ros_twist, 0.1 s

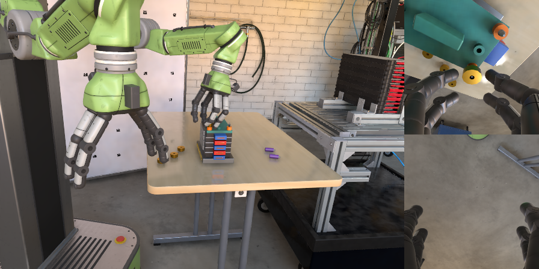R 410 -423 885, 0 0 -100, 61 79 0, 126, tips 18 -74 147, 18 74 147, -18 74 147, -18 -74 147. L 486 18 836, -20 -21 -96, 72 -70 0, 35, tips 19 25 147, 18 -26 147, -18 -26 147, -18 25 147. Base. Camera 606 -846 1099, -14 93 -33, 98 17 5

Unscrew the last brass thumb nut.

right_twist: {linear: {x: 0.000, y: 0.000, z: 0.000}, angular: {x: 0.00, y: 0.00, z: 0.00}}
right_gripper: {position: 0.126}
right_thumb: {thumb_x: 0.000, thumb_y: 0.000, thumb_z: 0.000}
right_index: {index_x: 0.000, index_y: 0.000, index_z: 0.000}
right_middle: {middle_x: 0.000, middle_y: 0.000, middle_z: 0.000}
right_ring: {ring_x: 0.000, ring_y: 0.000, ring_z: 0.000}
left_twist: {linear: {x: 0.000, y: 0.000, z: 0.000}, angular: {x: 0.00, y: 0.00, z: 0.00}}
left_gripper: {position: 0.023}
left_thumb: {thumb_x: 0.000, thumb_y: 0.000, thumb_z: 0.000}
left_index: {index_x: 0.000, index_y: 0.000, index_z: 0.000}
left_middle: {middle_x: 0.000, middle_y: 0.050, middle_z: 0.000}
left_ring: {ring_x: 0.000, ring_y: -0.040, ring_z: 0.000}
cmd_vel: {linear: {x: 0.000, y: 0.000}, angular: {z: 0.00}}
